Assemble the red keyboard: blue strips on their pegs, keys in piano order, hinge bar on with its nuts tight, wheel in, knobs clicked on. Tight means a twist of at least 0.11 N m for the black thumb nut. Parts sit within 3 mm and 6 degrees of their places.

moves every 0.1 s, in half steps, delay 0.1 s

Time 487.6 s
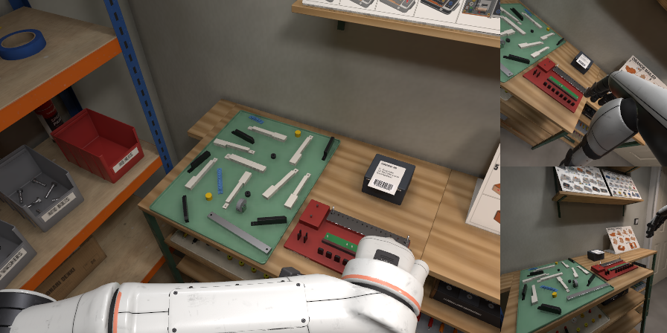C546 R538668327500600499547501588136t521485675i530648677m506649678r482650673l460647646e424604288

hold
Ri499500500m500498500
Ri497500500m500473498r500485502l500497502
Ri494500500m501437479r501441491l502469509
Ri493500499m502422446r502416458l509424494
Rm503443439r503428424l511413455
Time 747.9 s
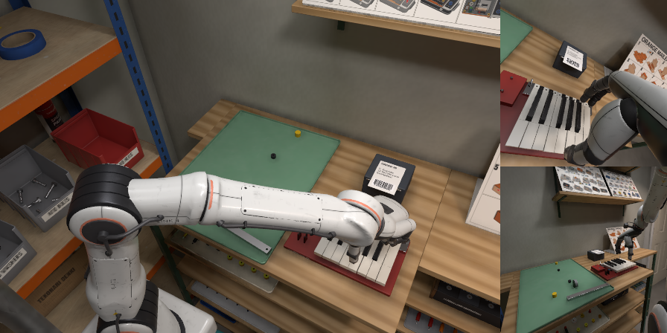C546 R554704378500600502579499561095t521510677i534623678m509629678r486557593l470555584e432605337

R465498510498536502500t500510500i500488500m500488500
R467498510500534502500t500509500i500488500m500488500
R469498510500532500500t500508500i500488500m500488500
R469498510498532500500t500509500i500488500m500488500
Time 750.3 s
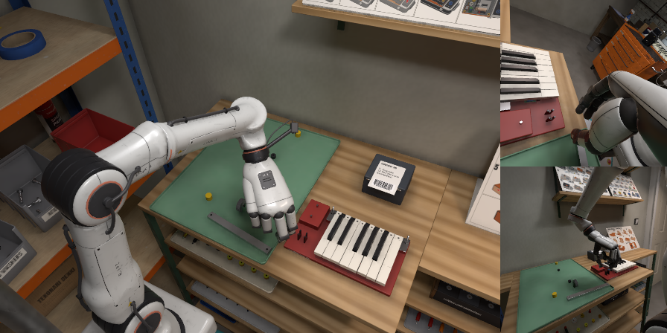C546 R501703395502600501520500402032t522540676i533593678m509593678r486557594l470556585e429605349

R453504514501550506500
R453506514502550504500
R453510514502550504500
R453512514501552504500
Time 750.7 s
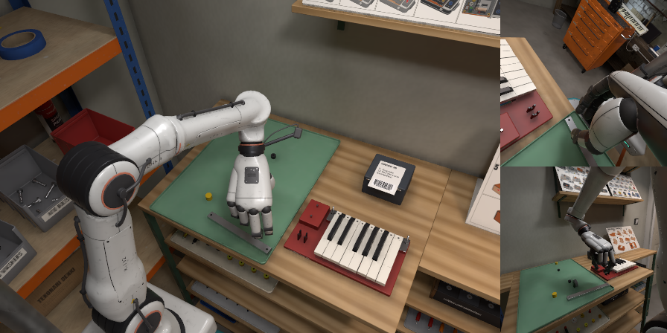C546 R489705398502600501477501403032t522540676i533593678m509593678r486557594l470556585e432606353

R453516514501550504500
R449528514502550504500
R449540514502546504500
R463550511502530504500
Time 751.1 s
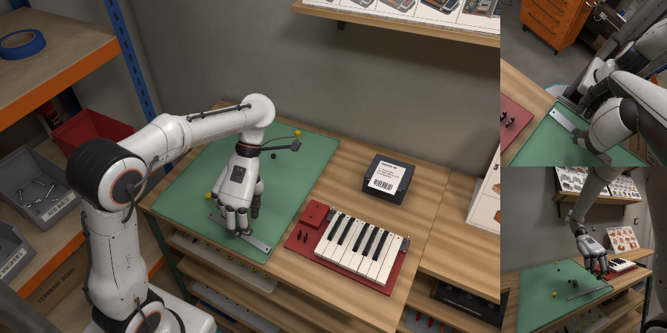C546 R480710401503600500447501415032t522540676i533593678m509593678r486557594l470556585e434607355

R477554507502516504500
R490544503
R496530501504502503500
R500514498
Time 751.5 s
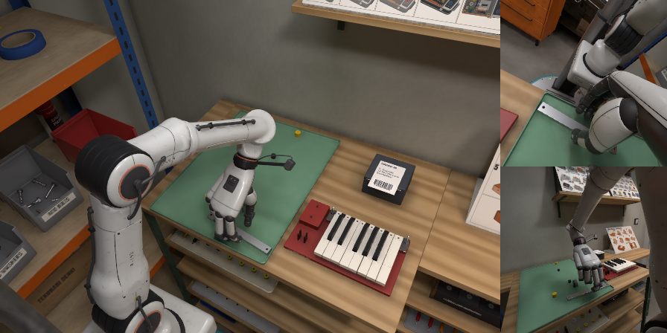C546 R476720402502600500438501422032t522540676i533593678m509593678r486557594l470556585e436608358

hold
R500498500
hold
hold
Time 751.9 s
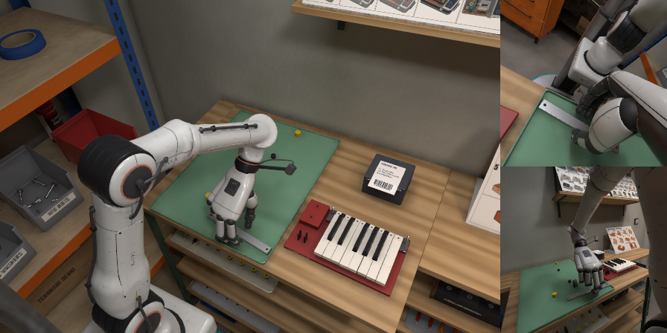C546 R476721402501600501437502422032t522540676i533593678m509593678r486557594l470556585e436608358

R500504498
R502510498
R502512498500498502500
R500508500
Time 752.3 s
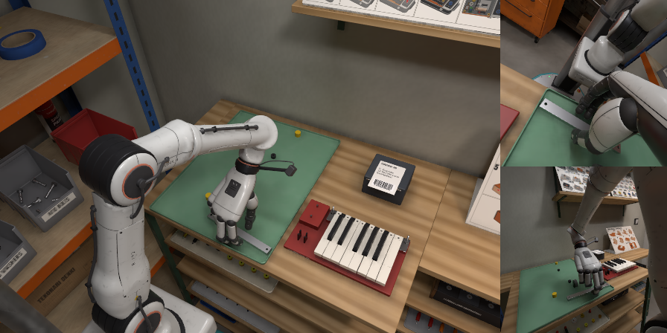C546 R476723402501600501438501422032t522540676i533593678m509593678r486557594l470556585e437609359

R500506500
R500506498
R500506498
R500498500i500501500
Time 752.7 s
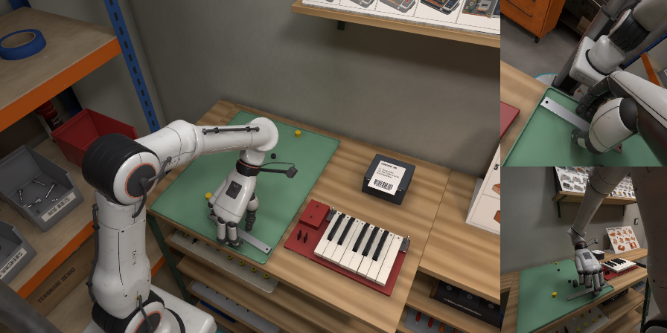C546 R476724402500600501438501422031t522540676i533592678m509593678r486557594l470556585e438609359

R500498500
hold
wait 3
Rt500503500i500497500m500496500
Rt500508500i500491500m500491500
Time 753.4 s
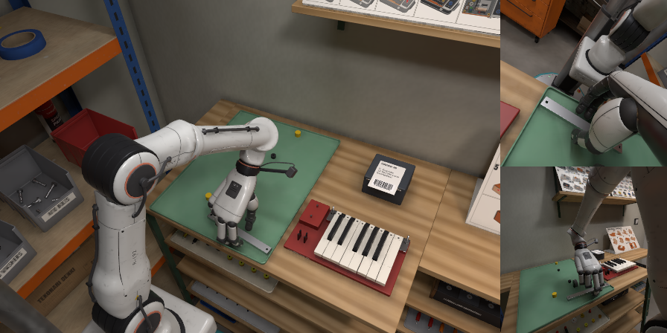C546 R476724402500600501438501421032t522540676i533593678m509593678r486557594l470556585e437609359

Rt500511500i500488500m500489500
Rt500510500i500495500m500495500
Rt500499500
R502500498t501509497i499496498m500495497r500500498l500500498
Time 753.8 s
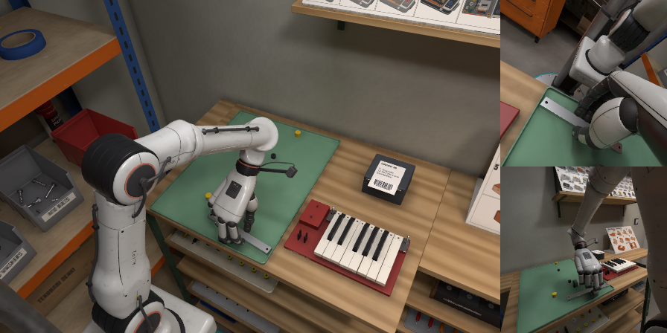C546 R476724402500600501438501421019t522546677i534586679m509586679r486557594l470556585e437609359

Rt501518494i498490497m499490495r500500496l500500496
R500500498t502525491i498488496m499488494r500500496l501500496
Rt502523492r500500496l501501496
Rt502524492i498488496m500487495r500500496l501501496
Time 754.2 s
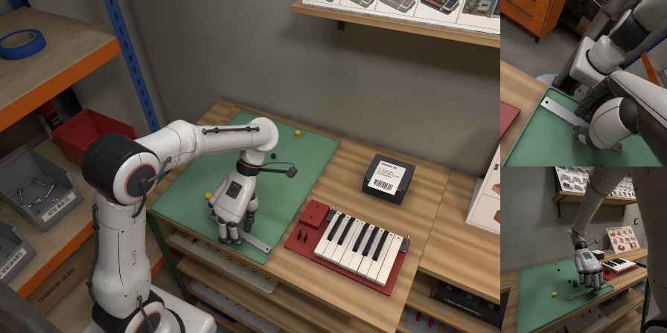C546 R476724402500600501438501421016t521547676i533584678m508585678r486557590l470556581e437609359

Rr500500496
Rr500501496l500501497
Rr500501496l500501497
hold
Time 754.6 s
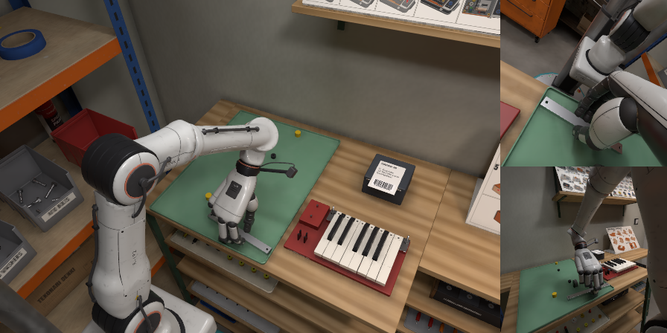C546 R476724402500600501438501421016t522547676i533584678m509584678r486558584l470558576e437609359

Rr499501496l500501497
R502500498
hold
Rr500502499l500501499
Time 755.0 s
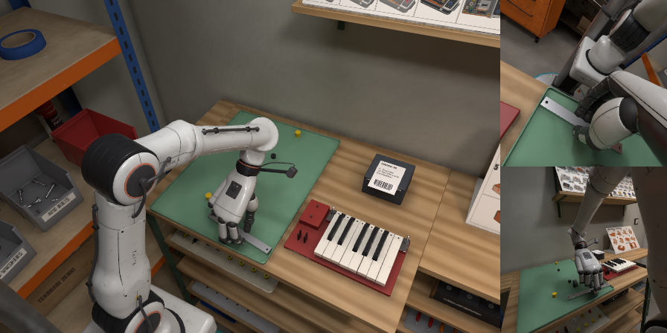C546 R476724402500600501438501421016t521547676i533584678m509584678r486558581l469559573e437609359

R500502498
hold
R500500498t503524492r499502499
R500486498
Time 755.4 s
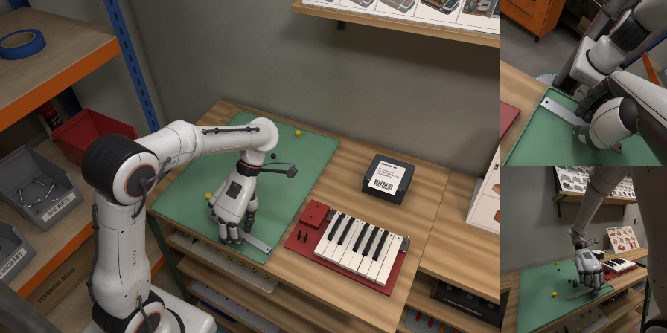C546 R476724402500600501438501421016t521547676i533584678m509584678r486560580l469560572e437609359

R500462498
R510438499500490500500
R528424498500474500500t502518494i499491497m499491496
R540432499500460500500
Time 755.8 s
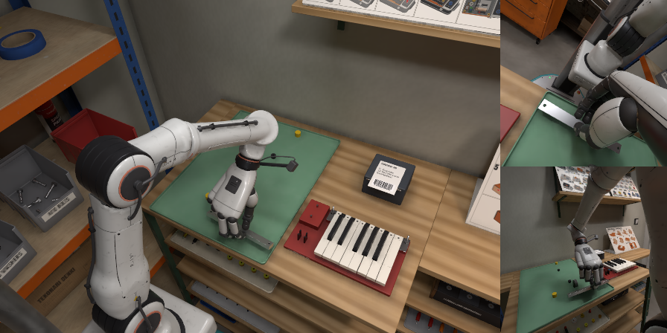C546 R478714402500600502443502418004t522554675i532579676m509580676r485561579l469560572e435607356

R546454500498446498500
R549474502498440498500
R551484502498438498500
R552488499498436498500t502517494i499494498m499492497
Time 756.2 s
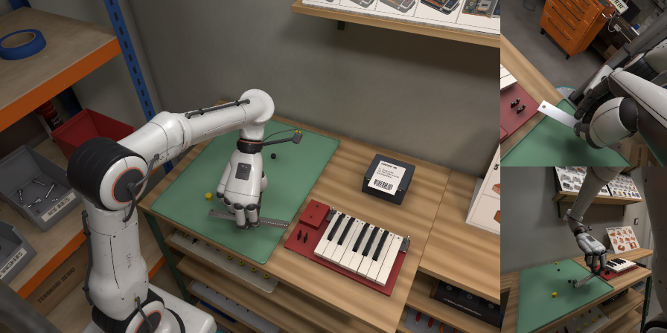C546 R490705402499600502486502401004t521553675i533578676m509579676r485561579l469560572e433607355

R552492499500436498500
R550494500500438498500t502515494i499495498m499493497
R552494499500436498500t502515495
R552494499500436498500t502514495m500494497
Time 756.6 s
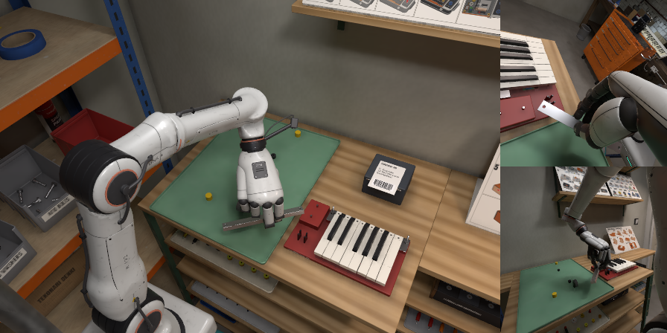C546 R500704403497600501528502404004t521553675i533578676m508579677r485561579l469560572e430606351

R552496499502438498500
R552498499502436498500
R552496499501436496500
R552496499501438496500
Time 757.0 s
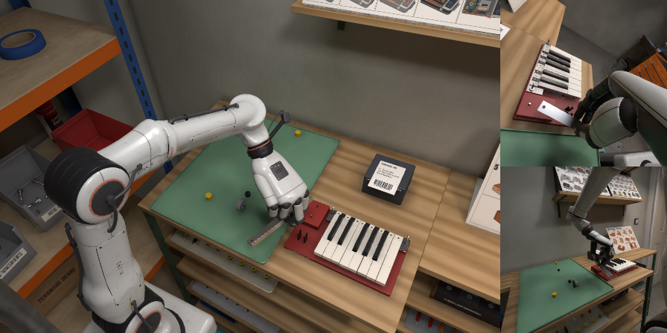C546 R512704403496600500570502429004t521553675i533578676m509579676r485561579l469560572e427604345

R550496500499438496500
R550496500499438496500
R551496502502438498500
R553496501502436498500
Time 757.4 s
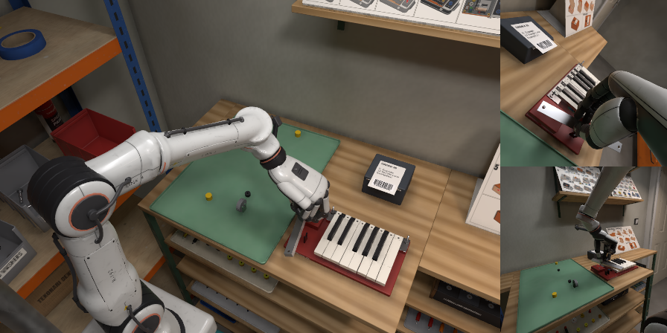C546 R523704403496600497595503469004t521553675i533578676m509579676r485561579l469560572e424604340

R552494499502436498500
R546496498504442498500
R542496499503450496500
R538496499503454496500
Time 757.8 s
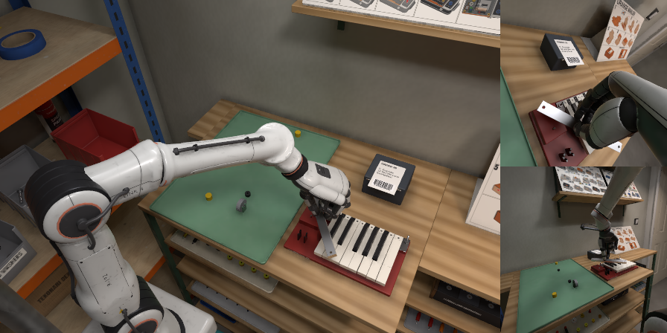C546 R533704403496600496599504514004t521553675i533578676m509579677r485561579l469560572e424604339

R534496500501458496500
R534496500502462498500
R532498500502464498500
R534498498502462498500
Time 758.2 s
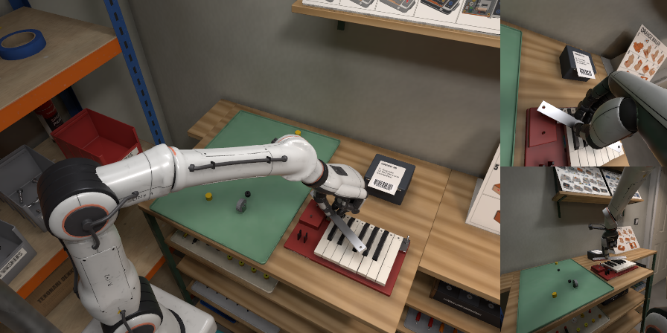C546 R542704404499600495588503548004t521553675i533578676m509579677r485561579l469560572e429604341

R532500498502462498500
R532500500504462499500
R538502501502460500500
R555508501502456498500
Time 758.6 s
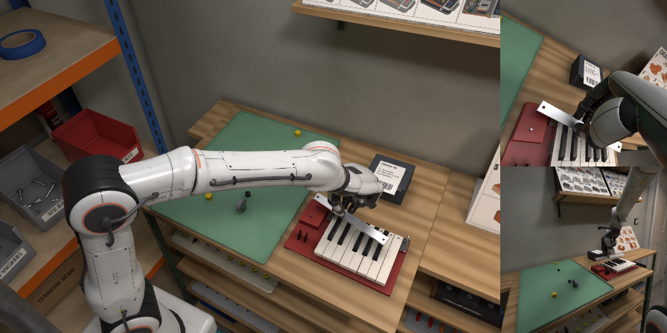C546 R548704404500600495572503569004t521553675i533578676m509579677r485561579l469560572e439606343

R563514500502460498500
R548524498502474500500
R524526499
R508516499
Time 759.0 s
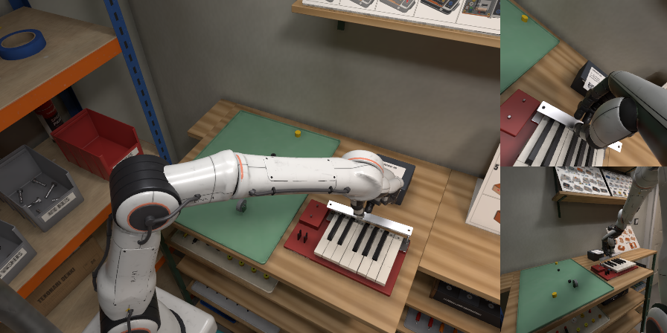C546 R560709404501600495553503585004t521553675i533578676m509579677r485561579l469560572e452611346

R500502500502500498500
R498498498
hold
R498492498
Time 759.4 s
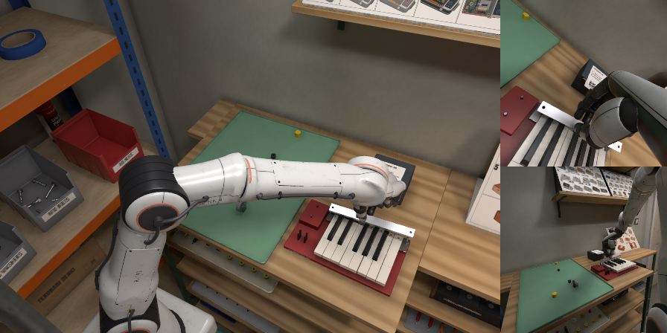C546 R560710404502600496553502585004t521553675i533578676m509579677r485561579l469560572e453611346

R494470499
R485454506
R458464534
R431484561
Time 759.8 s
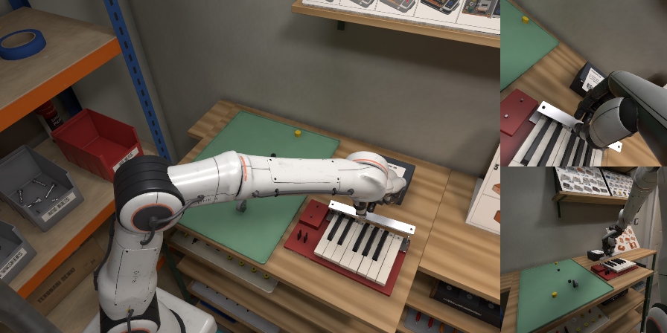C546 R558704405502600497553502585004t521553675i533578676m509579677r485561579l469560572e448609345

R416496573
R414498571
R416498571
R419498575
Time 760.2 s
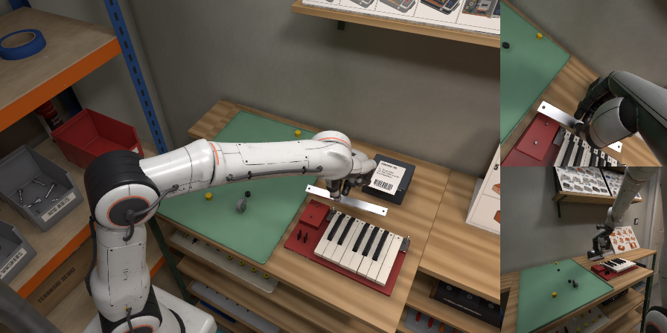C546 R540704421502600496553502585004t521553675i533578676m509579677r485561579l469560572e438606346

R426498582
R434498587502498502500
R445498594
R456498598
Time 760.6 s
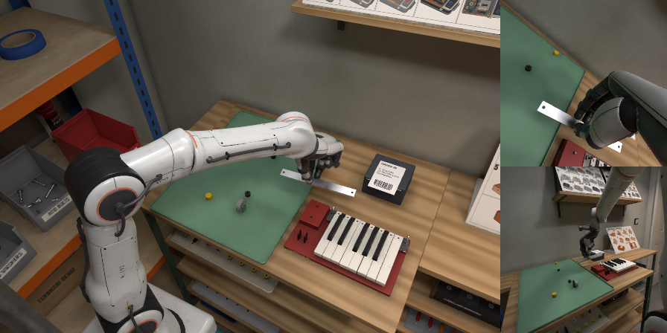C546 R525704440502600496553502585004t521553675i533578676m509579677r485561579l469560572e435606349

R467496603
R475498604
R481500605
R485504607
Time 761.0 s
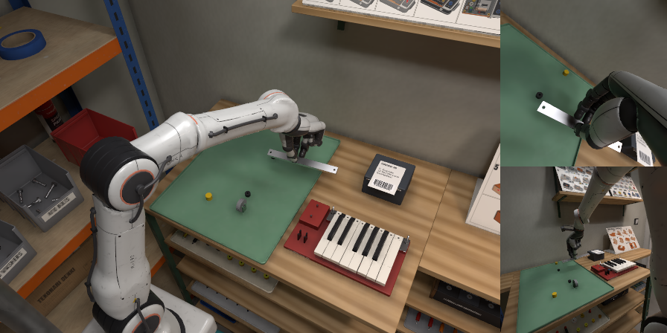C546 R518704466501600496553503585004t521553675i533578676m509579677r485561579l469560572e440610361

R485510605504498498500
R482520599
R478538581
R477554561
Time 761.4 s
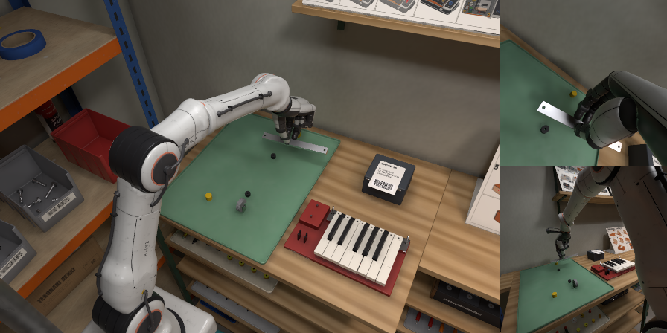C546 R514708486502600496552503585004t521553675i533578676m509580677r485561579l469560572e445617375

R484554532
R495538511
R502518498
hold
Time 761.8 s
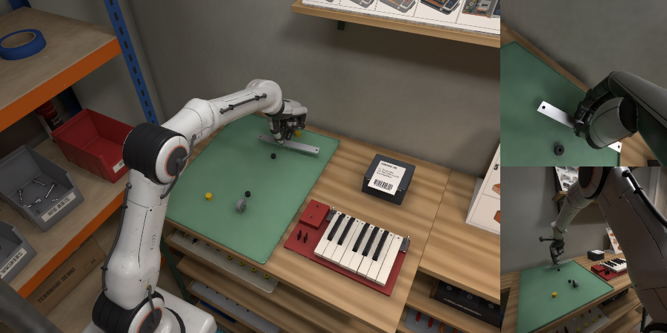C546 R511719493502600497552502585004t521553675i533578676m509579677r485561579l469560572e446620379

R501498496
hold
R500500498
R500508498
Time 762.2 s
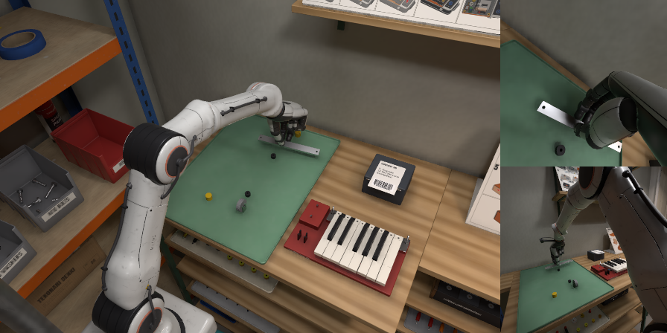C546 R511719493503600497552501585004t521553675i533578676m509579677r485561579l469560572e446620379

R500518498
R500520498
R500516498
hold
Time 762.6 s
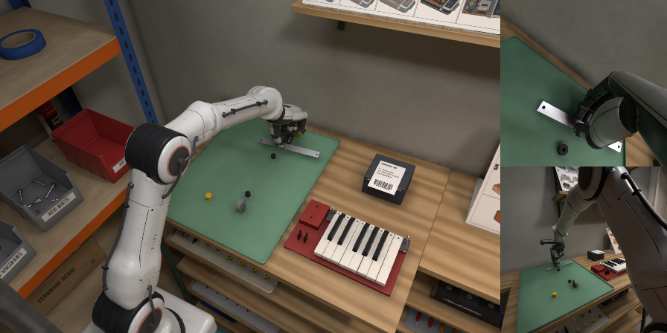C546 R511723493502600497552501586004t521553675i533578676m509580677r485561579l469560572e447621380

R498504498t502517495i499493499m499491497
hold
hold
Rt502514495i499495498m500493497
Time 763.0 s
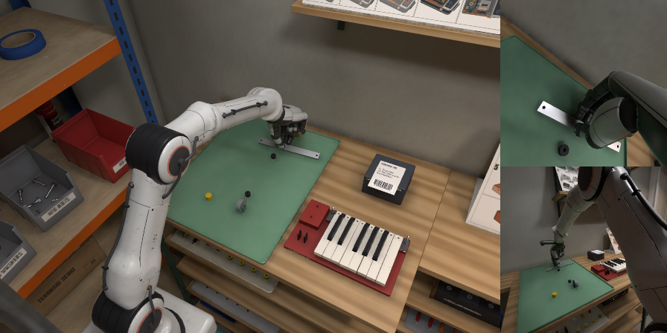C546 R511723493503600497552501585004t521553676i533577677m508579677r485561579l469560572e447621380

R499510496t502510497i500497499m500495498
R499514496t502507498i500499499m500497499
R500496498t501504499i500500499m500498499
hold
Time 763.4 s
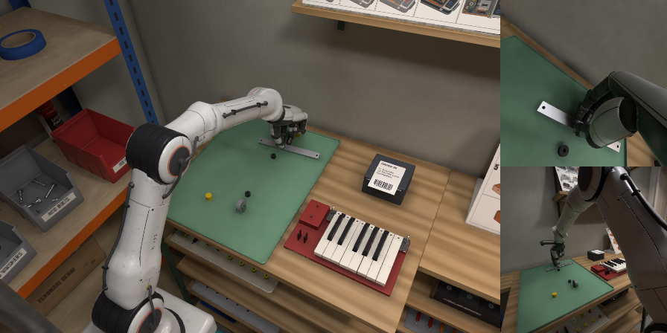C546 R511723493502600497552501585005t521552676i533578677m509580678r485561579l469560572e447621381

Ri500499500
Rm500497499
hold
Ri500499500
R498500496m500498499r500500501
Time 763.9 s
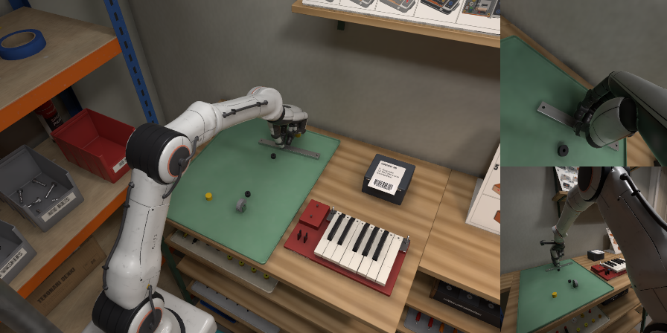C546 R511723493503600497552501586003t522554675i533577677m509579677r485561579l469560572e447621380

Rt500498500i500504501m500502500r500499502l501498503
R500498498t500491501i501511501m500509500r500497509l502496506
R500496498t500486502i501515501m500513501r500497511l501498507
Rt500486501i500512500r500498509l500499505
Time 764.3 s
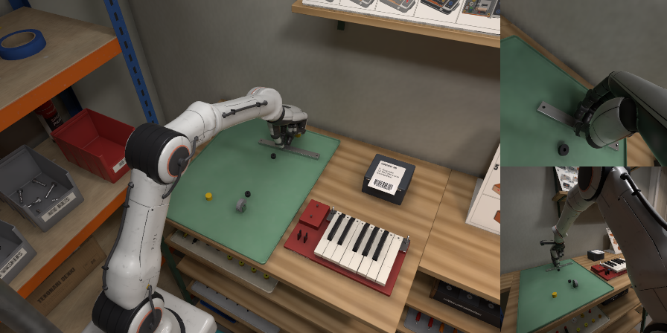C546 R511723493503600497552501585013t522550676i534584678m509584677r486559585l470556577e446621380

R500494498m500506500r500499506l500499503
R500492498t500498500i500502500r500500503l500500502
R500478498r500500502l501500502
R500468498l501500503
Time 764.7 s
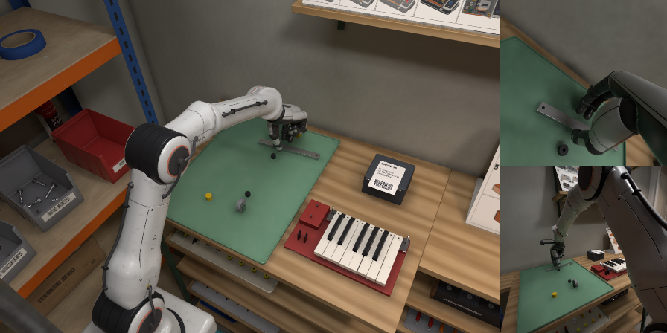C546 R511721493502600497552501585032t522539677i534593678m509592678r486557593l469556581e446620380

R500466498
R500474498
R500482498l500500501
hold
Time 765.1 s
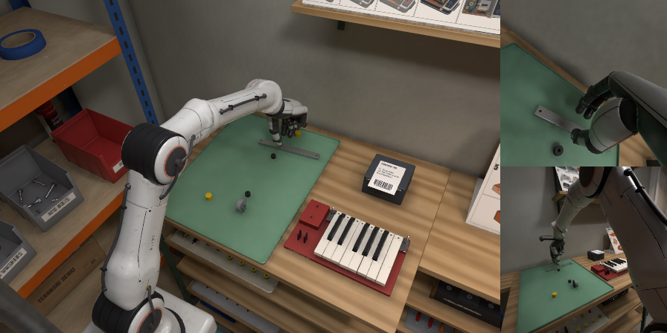C546 R511715493503600497552501585031t522540677i534593678m509593678r486557594l470556584e445619378

hold
R500496498
R500478498500500502500
R500460498
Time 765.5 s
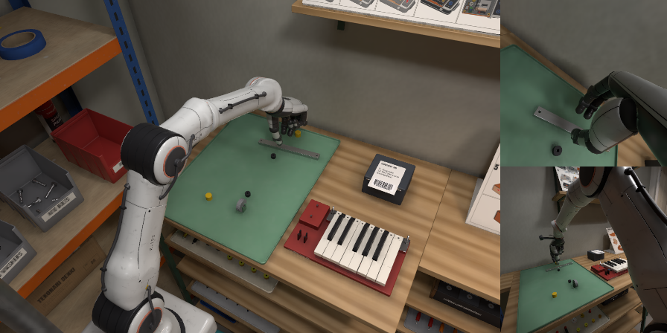C546 R511712493502600497552501585031t522540677i534593678m509593678r486557594l469556584e445619378

R498464498502500502500
R496488499502500504500
R498530498
R500562498502500504500
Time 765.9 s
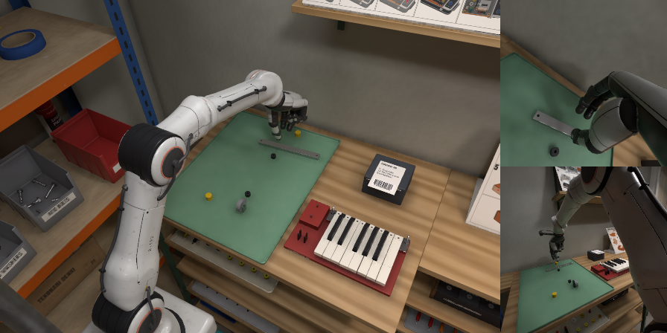C546 R511711493500600498552501585031t522540677i534593678m509593678r486557594l469556584e445619378

R500562498
R500540498
R500518498
hold
